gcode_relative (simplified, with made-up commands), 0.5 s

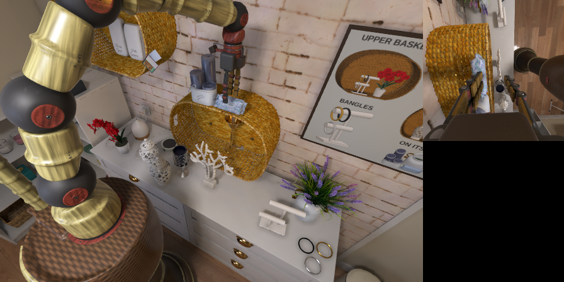R 617 -202 671, 0 0 -100, -100 5 0, 54. Base. Camera -52 -469 1113, 63 33 -70, 47 -89 0

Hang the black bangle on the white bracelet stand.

G91 G1 X-64.3 Y-26.4 Z-60.2 A0.1 B0.0 C-0.4 S53.9
